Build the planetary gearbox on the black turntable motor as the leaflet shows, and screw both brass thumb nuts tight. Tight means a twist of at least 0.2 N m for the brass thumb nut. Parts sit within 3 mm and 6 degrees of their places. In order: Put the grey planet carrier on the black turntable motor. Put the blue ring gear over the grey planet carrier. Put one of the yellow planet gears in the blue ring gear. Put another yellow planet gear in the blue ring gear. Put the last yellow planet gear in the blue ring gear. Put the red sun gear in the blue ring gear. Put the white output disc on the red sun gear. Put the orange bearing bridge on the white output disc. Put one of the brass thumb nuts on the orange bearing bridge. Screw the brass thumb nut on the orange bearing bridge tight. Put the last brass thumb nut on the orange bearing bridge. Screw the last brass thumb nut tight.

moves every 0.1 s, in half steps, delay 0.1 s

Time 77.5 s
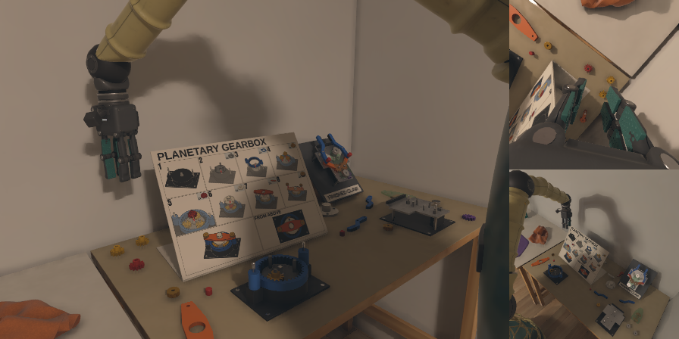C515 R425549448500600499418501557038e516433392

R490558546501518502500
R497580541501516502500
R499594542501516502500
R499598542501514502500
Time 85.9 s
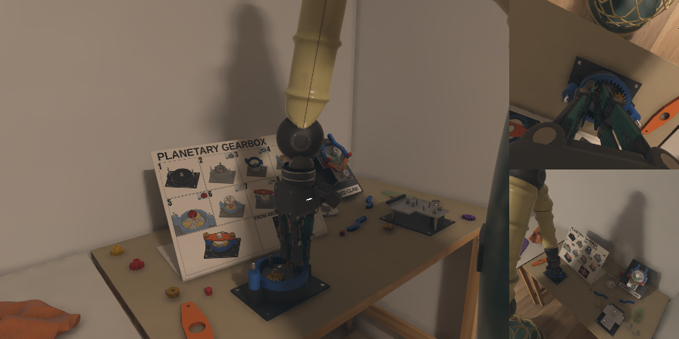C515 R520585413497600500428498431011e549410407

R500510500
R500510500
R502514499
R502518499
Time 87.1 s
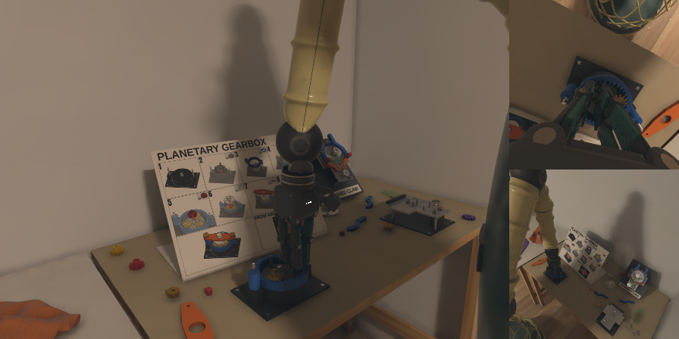C515 R520586414497600500429498430012e547411408

R502502499
R502506499
R500510500
R500514500
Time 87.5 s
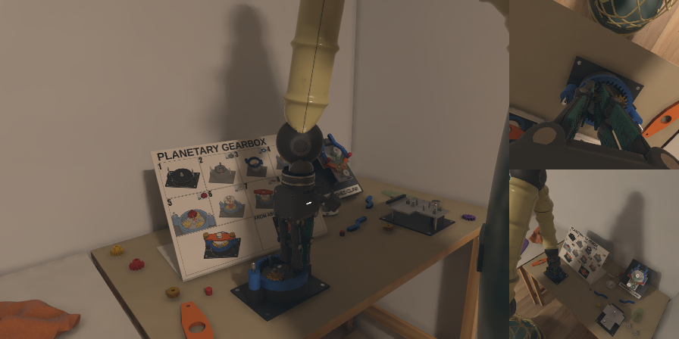C515 R520587414497600500429498430011e547411408

R502516499
R500500500
hold
hold
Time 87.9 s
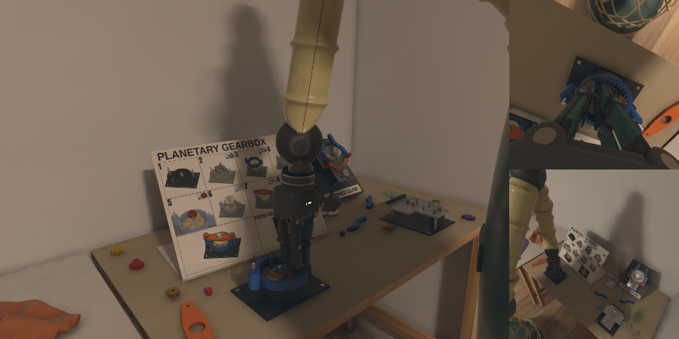C515 R520587414497600500429498430011e547411407

hold
hold
hold
R502500499
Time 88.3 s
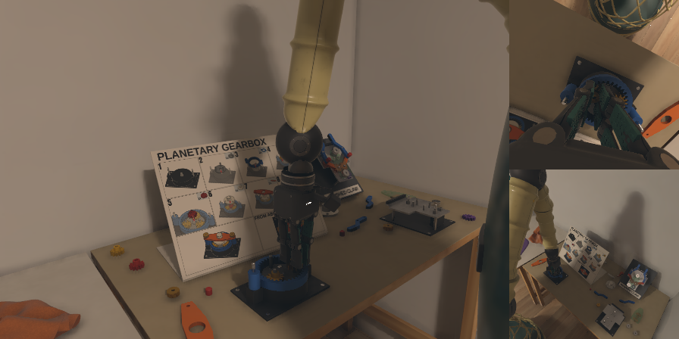C515 R520587414497600500429498430011e547411408

R501498502
hold
hold
hold
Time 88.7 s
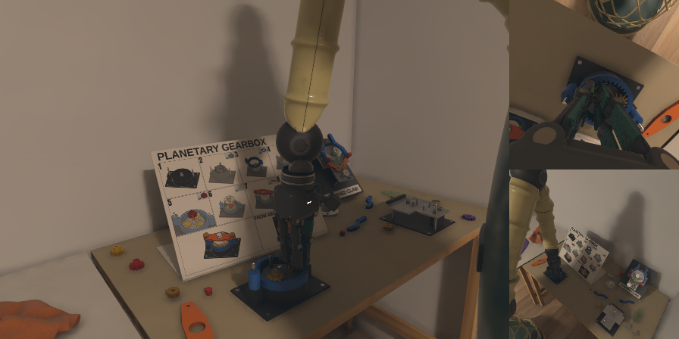C515 R520586414497600500429498430011e548411408

hold
R502500499
R502504499
R502508499
R502512499
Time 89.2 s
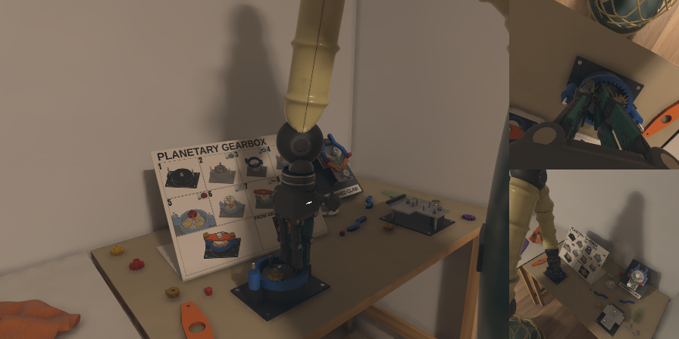C515 R520587414497600500429497430011e547411408

R502518499
R500500500
hold
hold
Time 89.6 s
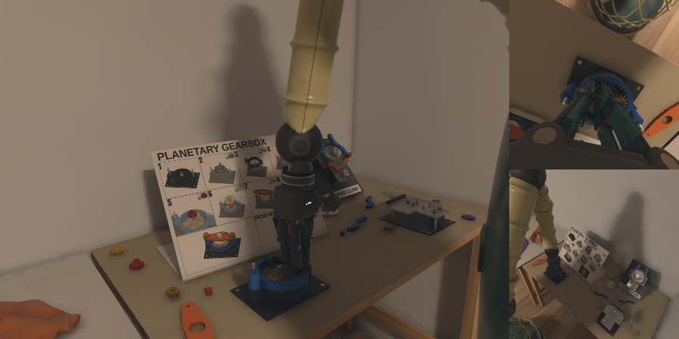C515 R520587414497600500429498430011e547411408

hold
hold
hold
R502500499500512500500
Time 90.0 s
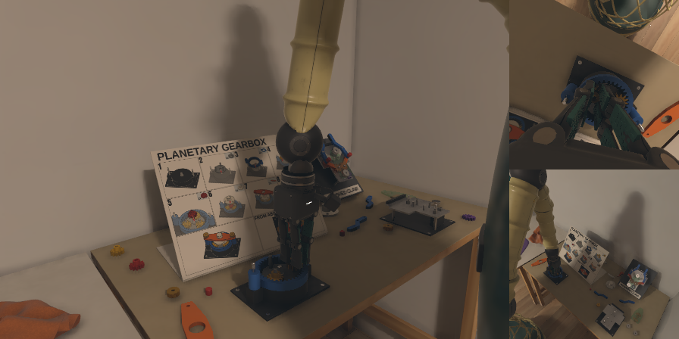C515 R520587414497600500429498430011e547411408

R502498499500522500500
R502498499500516500500
hold
hold
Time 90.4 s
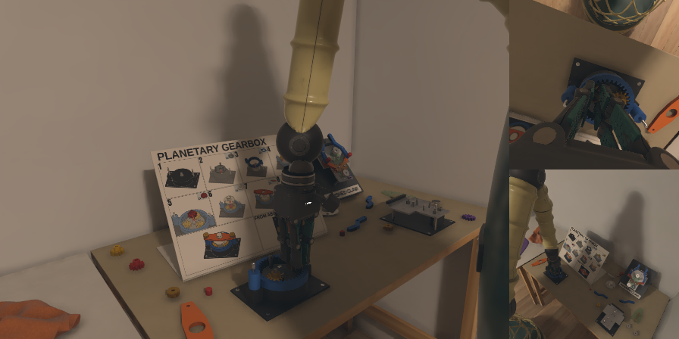C515 R520586414497600500422498438011e547411407

hold
hold
R502502499
R502508499
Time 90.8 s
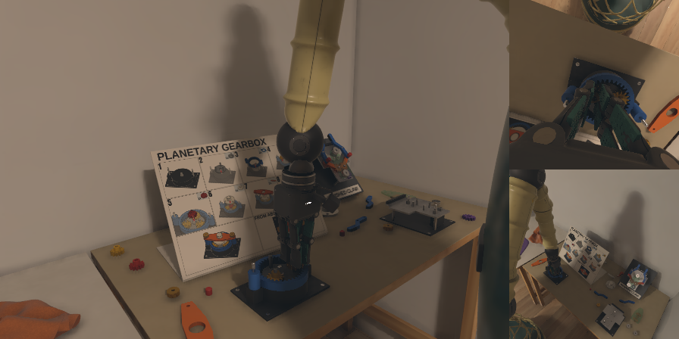C515 R520587414497600500422497438011e547411407

R502512499
R502516499
R500500500
hold
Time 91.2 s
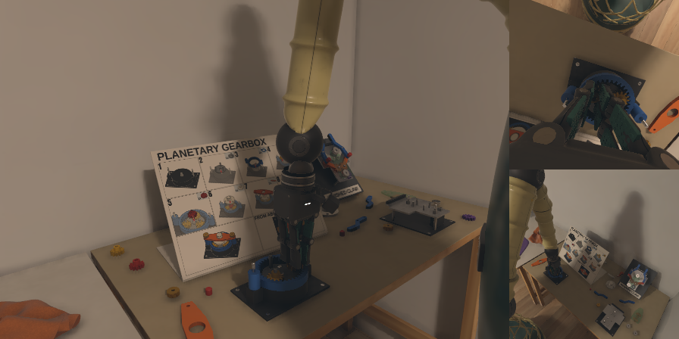C515 R520587414497600500422498438011e546411406

hold
hold
hold
hold
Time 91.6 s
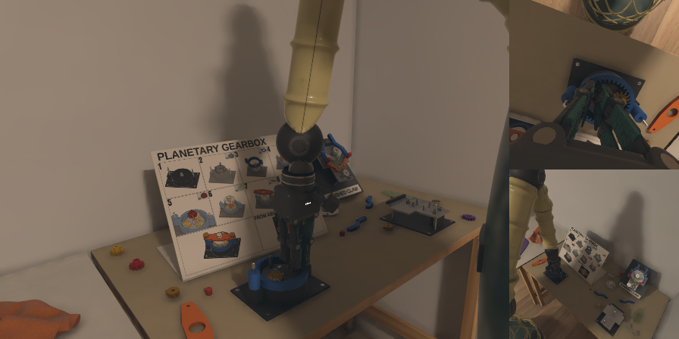C515 R520587414497600500422498438011e547411407

R502500499500488500500
R502498499500478500500
R502498499500484500500
hold
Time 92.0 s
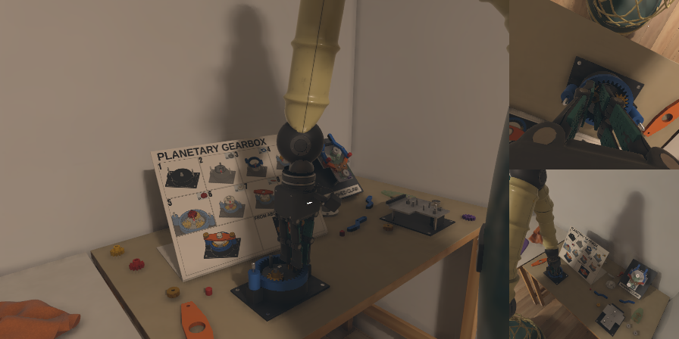C515 R520587414496600500428497431011e547411408

hold
R500500500
hold
R500504500
R500508500
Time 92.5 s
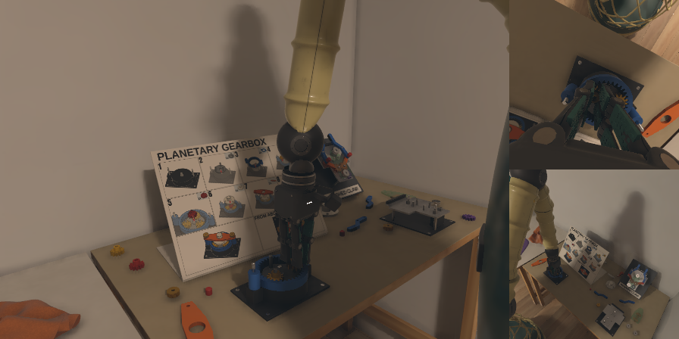C515 R520587414496600500429497430011e548411408

R502512499
R502516499
R500500500
hold
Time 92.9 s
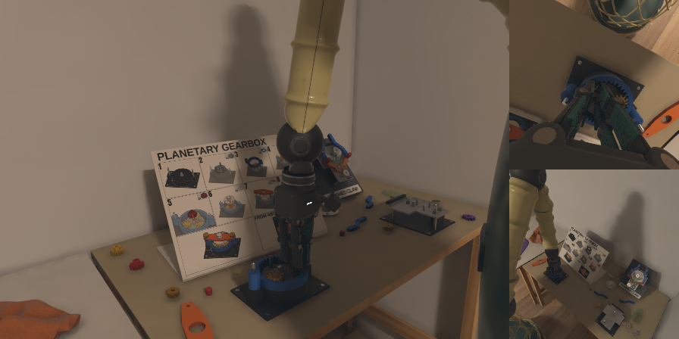C515 R520587414497600500429498430011e547411408

hold
hold
hold
hold
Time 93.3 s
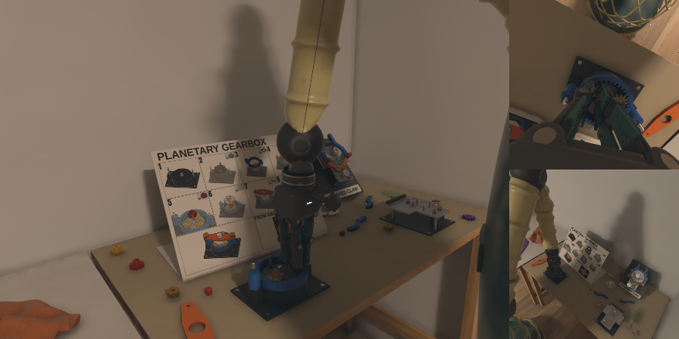C515 R520587414496600500429497430011e547411408

R502500499500518500500
R500498500500532500500
R500498500499522498500
hold
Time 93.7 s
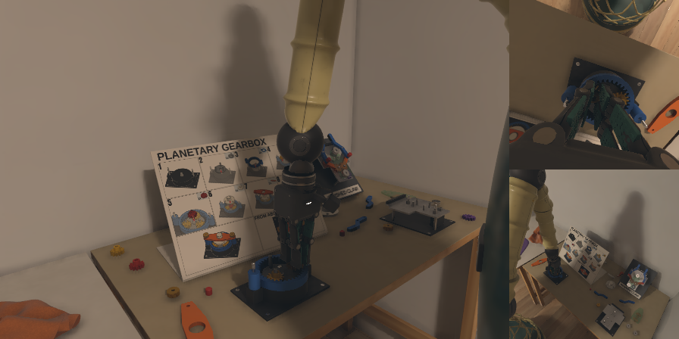C515 R520587414496600500421497439011e547411406

hold
hold
hold
R502502499
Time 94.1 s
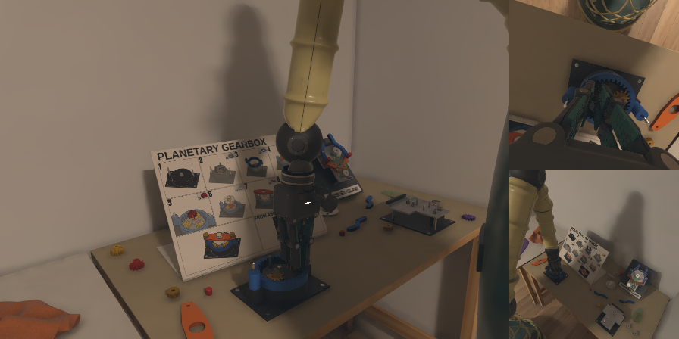C515 R520586414497600500419497442011e547411407

R502506499
R502510499
R502512499
R500516500
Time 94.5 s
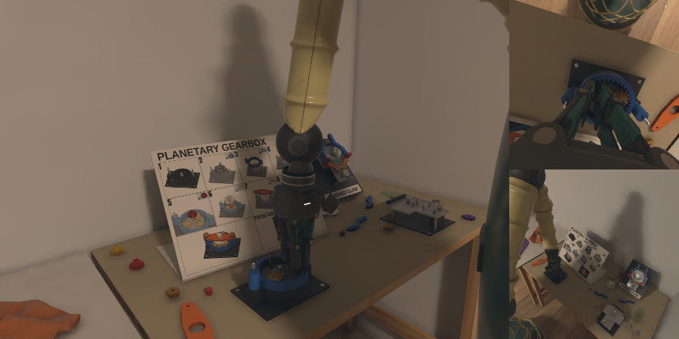C515 R520587414497600500419498442011e546411407

R501520502
R501510502
R500500500
hold
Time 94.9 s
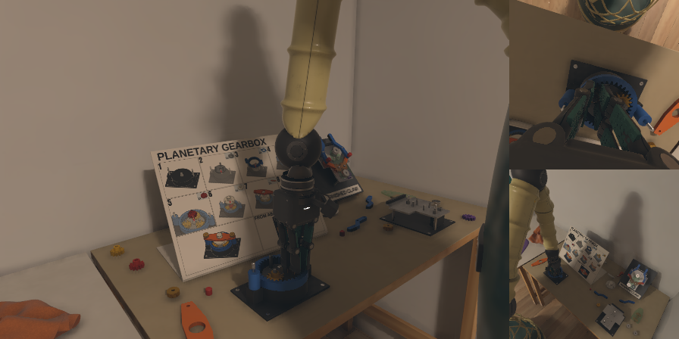C515 R520589414498600499419498442011e544413408

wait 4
R500500500
hold
hold
hold
R500500500500500500514
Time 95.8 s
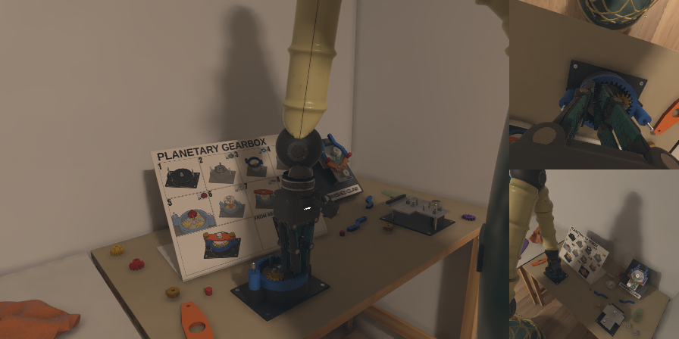C515 R520589414497600500419498442011e544413407

R500500500500500500504
hold
hold
hold
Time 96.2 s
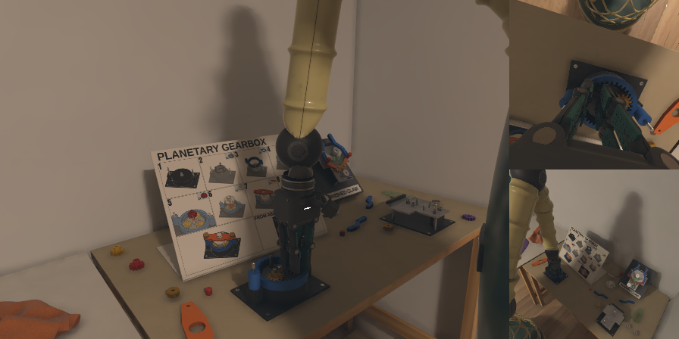C515 R520589414497600500419498442015e544413407

hold
R500486500501500497500
R501470502502500495500
R497446499
R489428496499500498522
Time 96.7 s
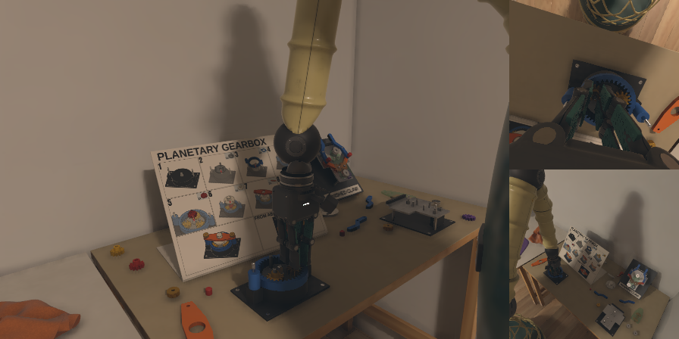C515 R520586414499600500419500442015e546411405

R470432492499502498500
R448448487
R422466478500502500500
R406480473500504500500
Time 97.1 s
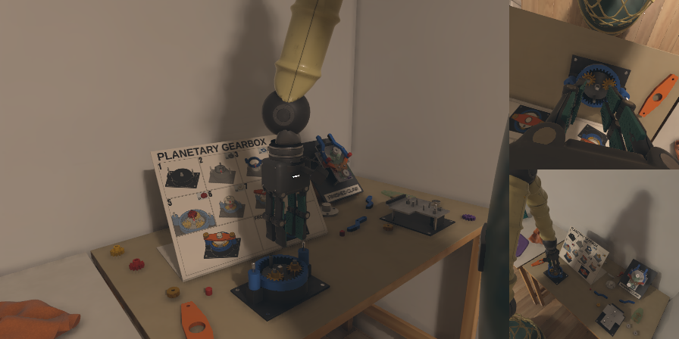C515 R514572412500600500418500442038e557402401

R402492472
R400498473498502501500e454524490
R399506476498504501500e451530494
R399510482e446534492
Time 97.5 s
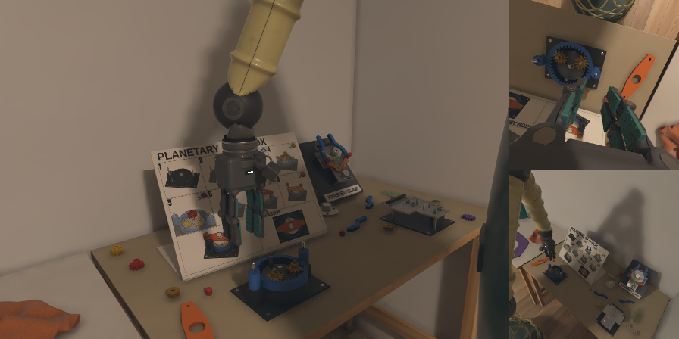C515 R492569407501600500417501444038e548406396

R399514487501502502500e442538493
R398518494501504502500
R400522506
R402522521499502503500
